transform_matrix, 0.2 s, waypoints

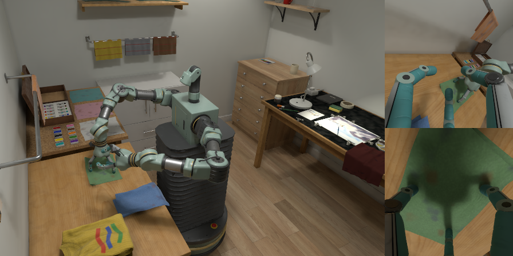R 560 -24 815, 0 0 -100, -100 0 0, 130, tips 0 -73 147, 64 37 146, -63 37 146. L 588 235 1049, 66 -70 -27, -20 -51 84, 55, tips 0 35 147, 31 -18 147, -30 -17 147. Base. Camera 721 1303 1822, -41 -76 -50, -89 45 4
right matrix: 0.002 -1.000 0.003 0.560 -1.000 -0.002 -0.002 -0.024 0.002 -0.003 -1.000 0.815; gripper: 0.130; thumb: 0.000 -0.073 0.147; index: 0.064 0.037 0.146; middle: -0.063 0.037 0.146
left matrix: 0.721 -0.198 0.664 0.588 0.501 -0.513 -0.697 0.235 0.479 0.835 -0.270 1.049; gripper: 0.055; thumb: 0.000 0.035 0.147; index: 0.031 -0.018 0.147; middle: -0.030 -0.017 0.147
base: 0.000 0.000 0.000

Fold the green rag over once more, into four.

right matrix: 0.098 -0.995 0.002 0.560 -0.995 -0.098 -0.002 -0.020 0.003 -0.001 -1.000 0.812; gripper: 0.129; index: 0.064 0.037 0.147; middle: -0.063 0.036 0.147
left index: 0.031 -0.018 0.146; middle: -0.031 -0.018 0.146
